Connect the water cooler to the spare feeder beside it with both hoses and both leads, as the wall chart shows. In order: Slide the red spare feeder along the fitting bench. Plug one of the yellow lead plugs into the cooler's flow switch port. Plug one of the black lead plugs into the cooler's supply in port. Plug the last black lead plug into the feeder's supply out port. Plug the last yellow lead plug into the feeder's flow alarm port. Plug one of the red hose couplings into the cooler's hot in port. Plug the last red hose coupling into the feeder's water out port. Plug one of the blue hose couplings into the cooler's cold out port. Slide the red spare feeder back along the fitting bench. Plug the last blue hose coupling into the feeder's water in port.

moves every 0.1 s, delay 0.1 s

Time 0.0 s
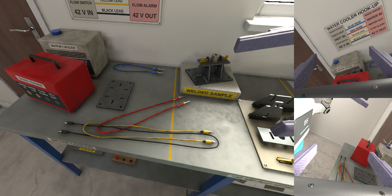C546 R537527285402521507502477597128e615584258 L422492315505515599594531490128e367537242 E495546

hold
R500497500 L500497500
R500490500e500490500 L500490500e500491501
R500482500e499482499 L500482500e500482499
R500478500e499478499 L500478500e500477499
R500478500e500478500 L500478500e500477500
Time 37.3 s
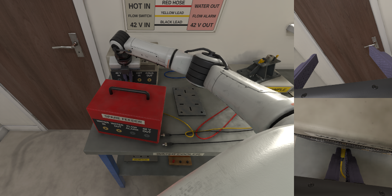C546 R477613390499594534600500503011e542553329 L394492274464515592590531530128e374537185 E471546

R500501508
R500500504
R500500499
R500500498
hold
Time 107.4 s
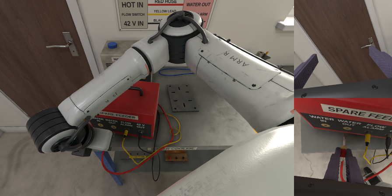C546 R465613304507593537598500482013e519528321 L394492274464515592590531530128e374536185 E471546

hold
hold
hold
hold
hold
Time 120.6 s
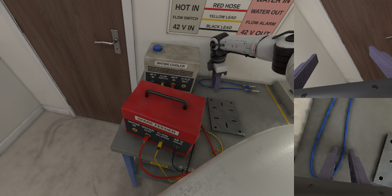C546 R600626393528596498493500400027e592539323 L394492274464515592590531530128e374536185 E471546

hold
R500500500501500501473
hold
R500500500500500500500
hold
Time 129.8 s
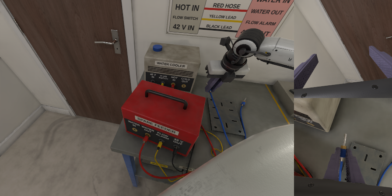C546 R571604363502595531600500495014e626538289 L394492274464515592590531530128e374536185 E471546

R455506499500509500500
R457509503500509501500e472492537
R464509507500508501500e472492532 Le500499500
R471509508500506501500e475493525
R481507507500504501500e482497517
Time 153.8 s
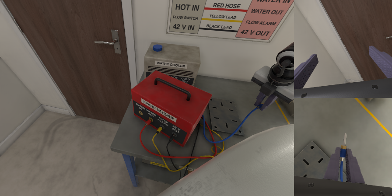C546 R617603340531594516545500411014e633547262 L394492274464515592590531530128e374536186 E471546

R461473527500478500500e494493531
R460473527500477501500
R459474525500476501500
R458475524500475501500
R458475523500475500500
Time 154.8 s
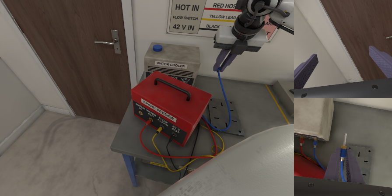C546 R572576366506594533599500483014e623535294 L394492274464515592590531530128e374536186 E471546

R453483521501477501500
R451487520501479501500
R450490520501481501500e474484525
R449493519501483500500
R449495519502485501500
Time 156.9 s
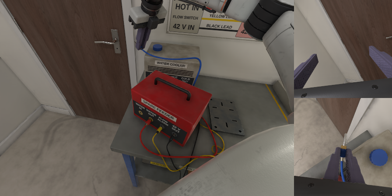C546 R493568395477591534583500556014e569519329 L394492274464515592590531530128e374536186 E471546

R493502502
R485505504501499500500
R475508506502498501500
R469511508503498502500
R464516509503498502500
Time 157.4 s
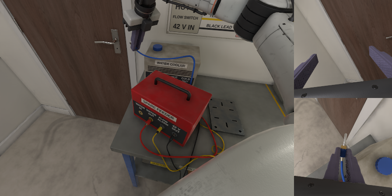C546 R485571397475591534582500558014e563520329 L394492274464515592590531530128e374536186 E471546

R461521509503498502500
R462527508503499502500
R466532506503501502500
R472537503503502501500
R476540501502503501500
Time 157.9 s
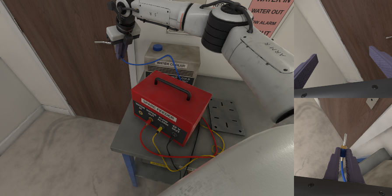C546 R466585401472588538581500559014e546527330 L394492274464515592590531530128e374536186 E471546

R479542500501504501500
R481542498501505501500
R482541491501507501500
R484538484500511500500
R489529476499514500500
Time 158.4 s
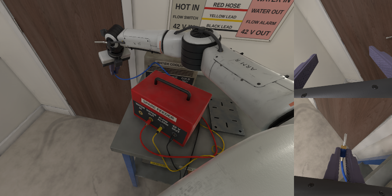C546 R455608399476588542587500550014e534538328 L394492274464515592590531530128e374536186 E471546

R494519470498516499500
R499509473498514499500
R500503479498510499500
R501500488498506500500
hold
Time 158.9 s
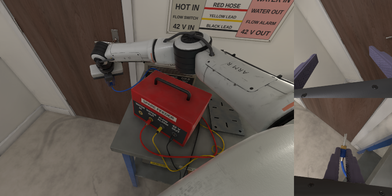C546 R453615386487589544596500529014e529540327 L394492274464515592590531530128e374536186 E471546

hold
hold
R494503497500502500500
R488506494499504500500
R482508489499507499500
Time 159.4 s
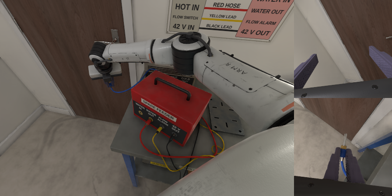C546 R452616385488589543597500526014e528540326 L394492274464515592590531530128e373536186 E471546

R479508483499509500500
R479507475498513500500
R482505468498516500500
R489501463498518500500
R498496461498518500500
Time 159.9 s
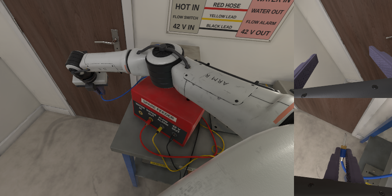C546 R442619372498591542600500503014e513543318 L394492274464515592590531530128e374536186 E471546

R505492461497518500500
R509491461497517500500
R510491463498516500500
R510491466498514500500e502489502
R508493473497511500500
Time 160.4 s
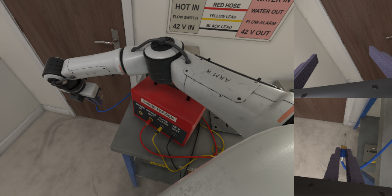C546 R445615352510592538596501472014e511539317 L394492274464515592590531530128e374536186 E471546

R506495481498508500500
R503498489499505500500
hold
hold
hold
R503495497499502500500
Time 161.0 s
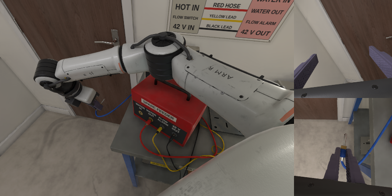C546 R447613345514593535593500463014e512537317 L394492274464515592590531530128e374536186 E471546

R507489494499503501500
R512483490499505501500
R516478487498506501500
R521475484498508500500
R526474482498509500500
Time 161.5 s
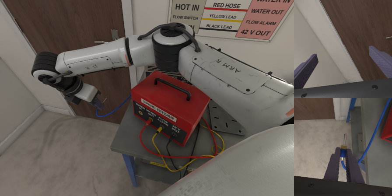C546 R452607341515593533590501457014e517532320 L394492274464515592590531530128e374536186 E471546

R531479480498509500500
R534486479498509500500
R536497480498508500500
R536507482499507499500
R534519485499505499500
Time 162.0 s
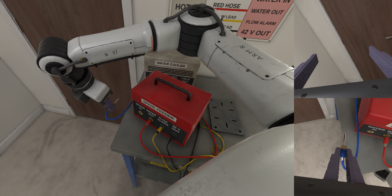C546 R469598330518594529583501444014e530527326 L394492274464515592590531530128e374536186 E471546

R530526488499504499500
R523527491499503499500
R517525493499502499500
R511518497
R507512498499501500500
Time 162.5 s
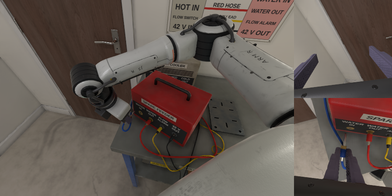C546 R483610325521594527579500439014e539533329 L394492274464515592590531530128e374536186 E471546

hold
R501502499
hold
hold
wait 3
R502499502496500503500
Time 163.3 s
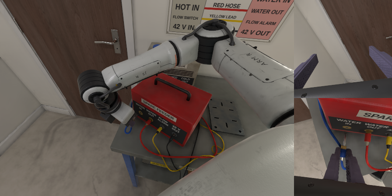C546 R485613324521594526579500438014e541534330 L394492274464515592590531530128e374536186 E471546

R504498505492500506500
R505499506493500505500
R506500506
R505500507
R505500507
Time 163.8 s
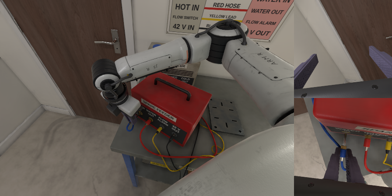C546 R487613327515597518579499438014e549535331 L394492274464515592590531530128e374536186 E471546

hold
hold
R500499501501500500500
hold
R500499501
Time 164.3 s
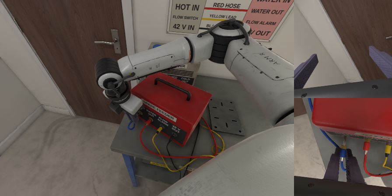C546 R488613328515597518579499438014e551535331 L394492274464515592590531530128e374536186 E471546

R502499504
R505499507
R506499509
R507499510e506494500
R508500512e506494500
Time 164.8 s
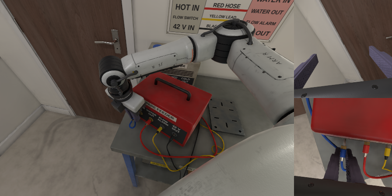C546 R490613330515597518579499438014e553535331 L394492274464515592590531530128e374536186 E471546

R508500511e506497500
R510500514e507499500
R512500517e507499500
Re506500500
hold
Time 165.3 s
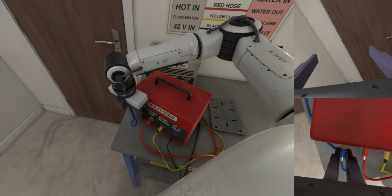C546 R491612332513598515579499439014e557533332 L394491274464515592590531530128e374536187 E471546

hold
hold
R502500503
R499500499
R498500498
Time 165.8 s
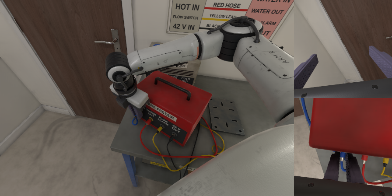C546 R492613333514597517579500438014e556534331 L394491274464515592590531530128e374536186 E471546

hold
R499499498
hold
hold
R499499499500500500516
R500499500
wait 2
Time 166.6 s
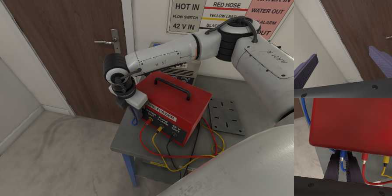C546 R492613333515597518579500438014e555534331 L394491274464515592590531530128e374536186 E471546

R500499500
hold
hold
hold
R499494498
R497485496
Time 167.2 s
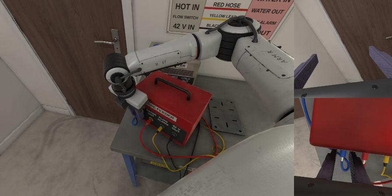C546 R492612333515597519579500438030e555533331 L394491274464515592590531530128e374536186 E471546

R495476494
R494468492
R495458492501498499500
R497451492502497499500
R500448494502496498500e498469495
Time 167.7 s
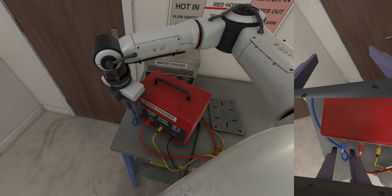C546 R489597330515597520579500439030e553526331 L394491274464515592590531530128e374536186 E471546

R504448498502495498500e502459491
R509449506502495498500e510453487
R515452513502494498500e518462487
R520456520502493499500e524470487
R524461526502493499500e528477488
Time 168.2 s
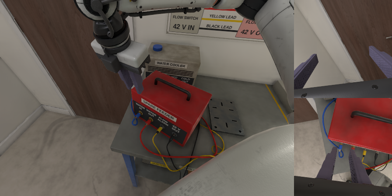C546 R493570331516595525585500447030e557506326 L394492274464515592590531530128e374536186 E471546

R526463529502493499500e528480487
R526466529502493499500e526486489
R523470527502494499500e521493492
R519476523501495499500e516493492
R514483517501496499500e511491491
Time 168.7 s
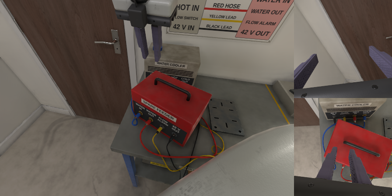C546 R506551345513594530591501459030e572498320 L394492274464515592590531530128e374536186 E471546

R509487511501497499500e507493494
R505493506
hold
hold
hold
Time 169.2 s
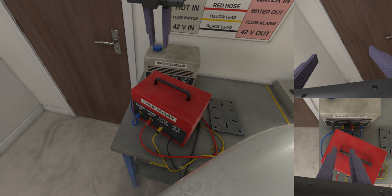C546 R511545351513594531593500463030e575495317 L394492274464515592590531530128e374536186 E471546

hold
hold
hold
hold
hold
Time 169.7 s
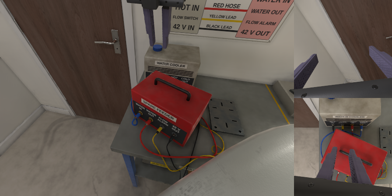C546 R511545351513594531593500463030e575495317 L394492274464515592590531530128e374536186 E471546

hold
hold
hold
hold
hold
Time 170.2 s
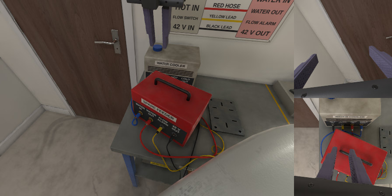C546 R511545351513594531593500463030e575495317 L394492274464515592590531530128e374536186 E471546

done
